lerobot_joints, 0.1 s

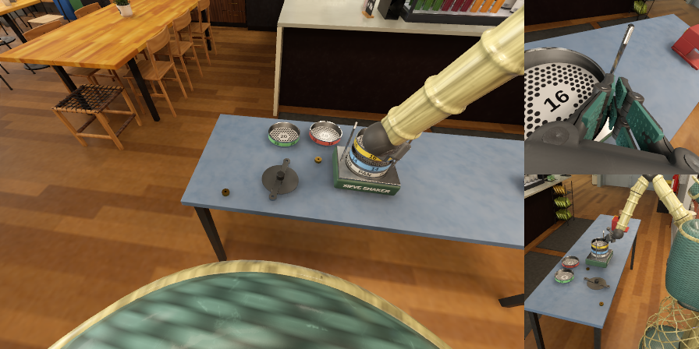R joints 139 11 11 124 59 56 152, 732 -322 197, 58 -56 -59, -69 -72 1, 5. Torso joints 657. Base. Camera 125 15 701, 62 13 -77, 21 -98 0
{"j1.pos": 139.2, "j2.pos": 11.2, "j3.pos": 11.0, "j4.pos": 124.1, "j5.pos": 59.3, "j6.pos": 56.1, "j7.pos": 151.8, "grip.pos": 4, "t1.pos": 657.3, "forward.pos": 0.0, "left.pos": 0.0, "turn_left.pos": 0.0}

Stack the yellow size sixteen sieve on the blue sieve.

{"j1.pos": 138.3, "j2.pos": 11.6, "j3.pos": 11.0, "j4.pos": 123.9, "j5.pos": 58.2, "j6.pos": 56.3, "j7.pos": 152.9, "grip.pos": 0, "t1.pos": 657.4, "forward.pos": 0.0, "left.pos": 0.0, "turn_left.pos": 0.0}
